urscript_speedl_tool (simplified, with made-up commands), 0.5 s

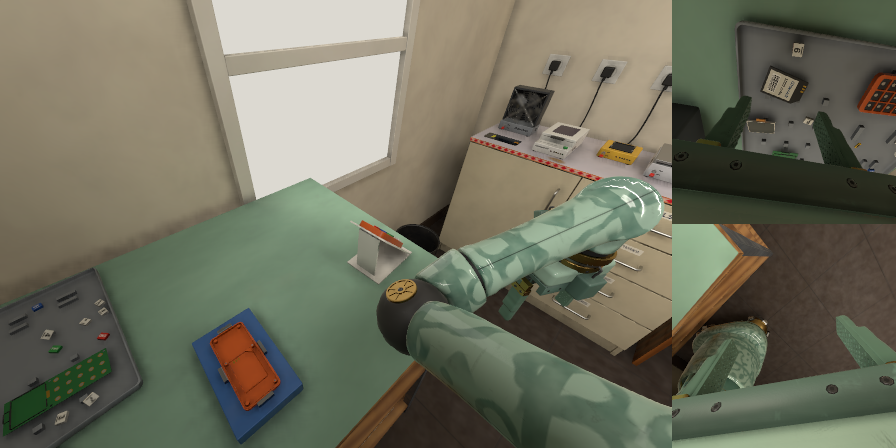R 354 414 280, 0 100 0, 97 0 23, 110. L -544 392 4, 10 99 14, -65 -4 76, 70. Base. Camera 462, 0 63 77, 100 0 0

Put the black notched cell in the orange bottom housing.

right: speedl(in_tool([0.000, 0.000, 0.000, 0.00, 0.00, 0.00]), a=5)
right: rq_move(0)
left: speedl(in_tool([0.022, -0.006, 0.055, 0.05, -0.05, 0.31]), a=5)
left: rq_move(93)
set_base([0.000, 0.000, 0.000])
